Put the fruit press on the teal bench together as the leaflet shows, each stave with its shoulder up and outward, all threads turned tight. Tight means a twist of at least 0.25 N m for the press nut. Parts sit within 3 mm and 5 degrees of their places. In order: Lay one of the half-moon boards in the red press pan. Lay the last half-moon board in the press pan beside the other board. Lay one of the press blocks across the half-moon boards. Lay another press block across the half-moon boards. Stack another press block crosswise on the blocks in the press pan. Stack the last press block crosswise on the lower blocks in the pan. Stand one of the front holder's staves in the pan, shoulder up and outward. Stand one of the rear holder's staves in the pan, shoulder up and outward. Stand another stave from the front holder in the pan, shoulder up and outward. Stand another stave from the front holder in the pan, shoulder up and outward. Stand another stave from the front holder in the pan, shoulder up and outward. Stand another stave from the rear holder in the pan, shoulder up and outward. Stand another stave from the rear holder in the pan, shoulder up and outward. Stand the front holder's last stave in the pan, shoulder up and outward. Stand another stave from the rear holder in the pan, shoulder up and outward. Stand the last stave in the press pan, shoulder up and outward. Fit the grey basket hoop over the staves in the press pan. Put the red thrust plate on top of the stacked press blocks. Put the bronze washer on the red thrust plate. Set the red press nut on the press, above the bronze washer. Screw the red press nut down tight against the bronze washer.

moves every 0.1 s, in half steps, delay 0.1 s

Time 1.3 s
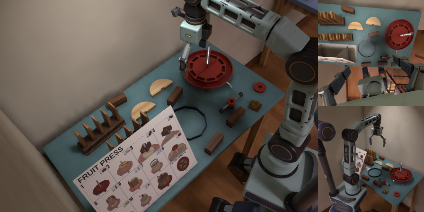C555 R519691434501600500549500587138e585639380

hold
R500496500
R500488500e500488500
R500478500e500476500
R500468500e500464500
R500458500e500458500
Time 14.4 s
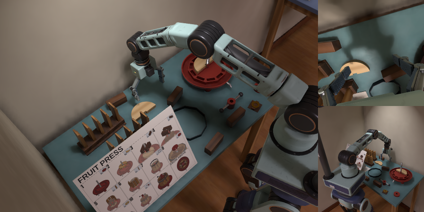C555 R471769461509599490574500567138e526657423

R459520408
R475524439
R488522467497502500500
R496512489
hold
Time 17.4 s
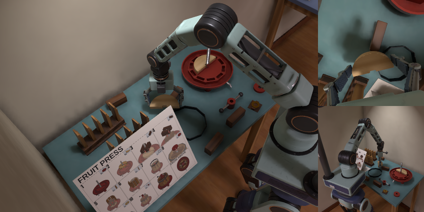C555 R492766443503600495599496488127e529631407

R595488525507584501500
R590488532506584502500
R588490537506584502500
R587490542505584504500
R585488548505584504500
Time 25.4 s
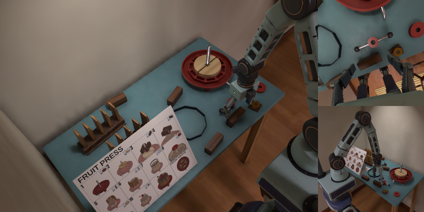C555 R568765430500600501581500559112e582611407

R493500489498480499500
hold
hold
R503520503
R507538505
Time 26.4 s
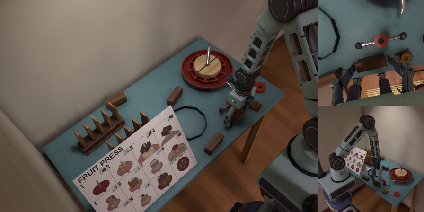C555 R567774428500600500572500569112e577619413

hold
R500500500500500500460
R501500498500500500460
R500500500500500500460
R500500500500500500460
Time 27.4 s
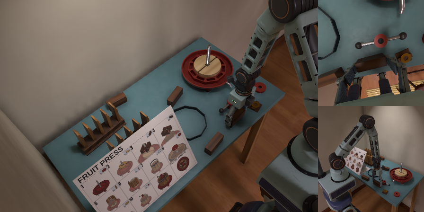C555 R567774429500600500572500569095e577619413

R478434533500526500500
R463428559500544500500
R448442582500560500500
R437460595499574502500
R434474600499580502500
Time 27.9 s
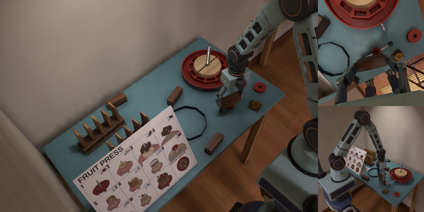C555 R558757443500600500593500537095e580611405

R435476600502578501500
R433474602502578501500
R434474600502578501500e455546520
R435476602502578501500e455554525
R439478602502576501500e457560525
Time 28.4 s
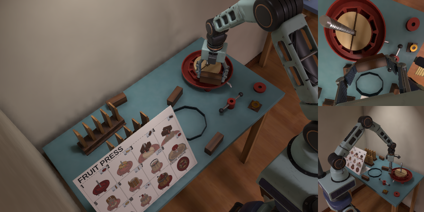C555 R541751469500600499593499464095e567621409

R451490591502564501500e466564531
R472504575504548501500
R497518552504526501500
R513524530
R512516513
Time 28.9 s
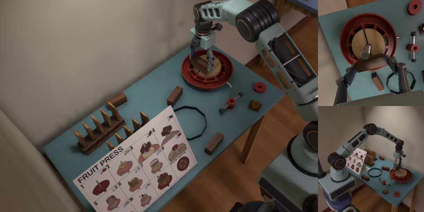C555 R532750488501600499569499428095e560637418

R505504504502500501500
hold
hold
R512502508501500498500
R521504514
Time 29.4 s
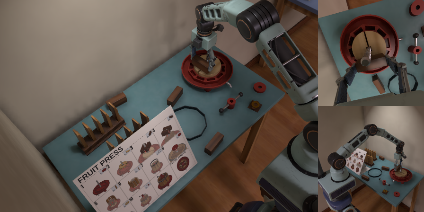C555 R534753490500600500569500428095e560638419

R518508510
R505510504
R498510499
R498506499
hold
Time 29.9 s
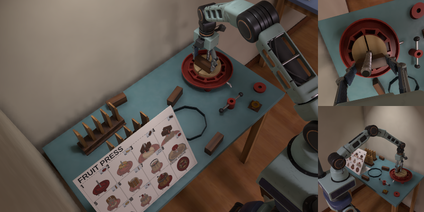C555 R537755492501600500569500428095e561640420

hold
R500502500500500500515
hold
hold
hold
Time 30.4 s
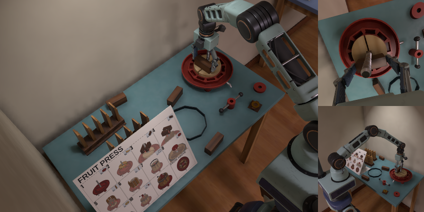C555 R537755492501600500569500428108e561641420

hold
hold
R500486500
R500460500
R502444482500492500500
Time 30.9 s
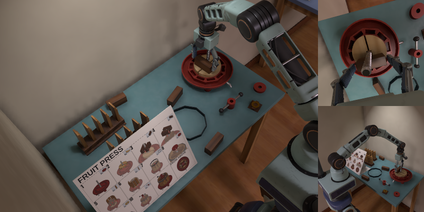C555 R537753492501600500569500428110e561640420

R502444452500476500500
R502468420500460500500
R503502393499446497500
R505526377499438497500
R504532372498436499500
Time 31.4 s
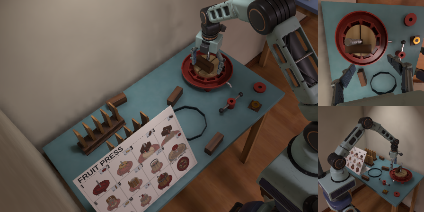C555 R537746472501600501589500455110e564624410

R505530375498438499500
R505532370496436499500
R505532375498438499500
R505532375498436499500
R504530372498436499500
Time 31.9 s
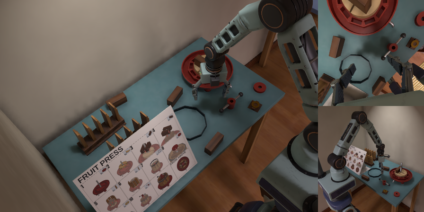C555 R539755438500600501599500513110e567612399

R504530372498438499500
R506532373498438499500
R505530377498438499500
R503526393498446499500
R502520420498462499500
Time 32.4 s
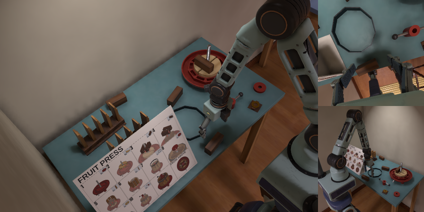C555 R540763405500600501575499566110e563609390

R503512455498478499500
R501504484
R501500496498498499500
hold
hold
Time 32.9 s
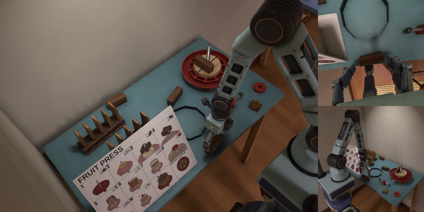C555 R541765396500600500564500577110e559610386

hold
R499520502
R499538502
R499546502
R499540502499500502503
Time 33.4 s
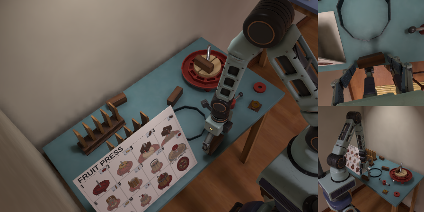C555 R540770397500600500565500576110e556613388

R500524500499500502503
hold
hold
hold
hold
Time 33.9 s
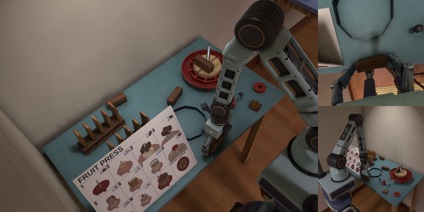C555 R540774397500600500565501576113e552618391

hold
R500500500500500500460
R500500500500500500460
R500500500500500500460
R500500500500500500460
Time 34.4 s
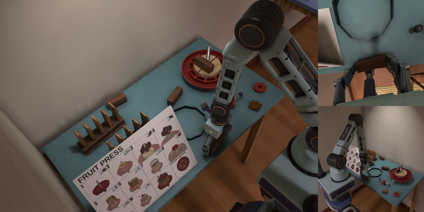C555 R540774397500600500565501576098e552618391

R500500500500500500490
R500500500500500500490
R504490506500498500490
R509470516500494500500
R522458540500484500500
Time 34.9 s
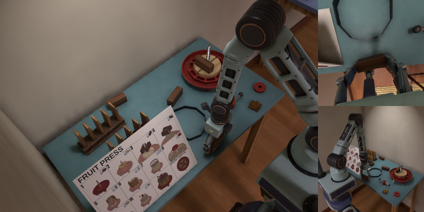C555 R541773398500600500564500577095e553617391

R541458569500472500500
R555462591500464500500
R562462602500460500500
R555468604500458500500
R546474611502458501500
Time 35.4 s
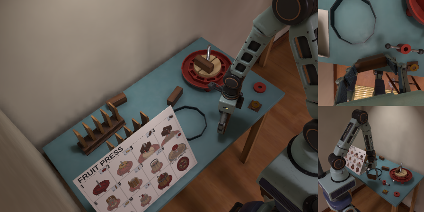C555 R554762419500600499538501593095e575610401

R538478615502456501500
R531478617502456501500
R523480616503456499500
R515480622503454499500
R504480622502454501500
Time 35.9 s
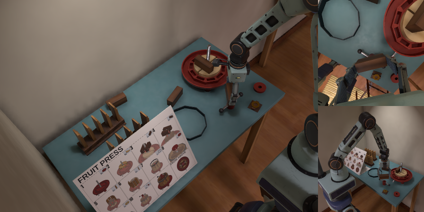C555 R562756450500600499496501600095e597614414

R496480621502454501500
R488480621502454501500
R480482618502456501500
R471482619504456501500
R464482617504458501500
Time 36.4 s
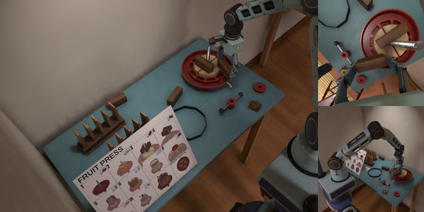C555 R560750483500600498455501589095e605628427

R458490602504462501500
R457502580504468501500
R460514548504478501500
R468524512504490499500
R480522491
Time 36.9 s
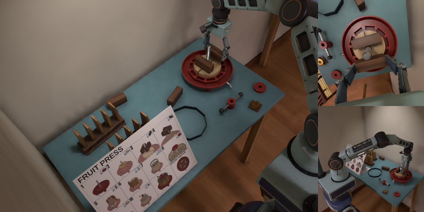C555 R550750503499600499432501573095e597648437

R491510490502500501500
hold
hold
hold
R493502495498500499500
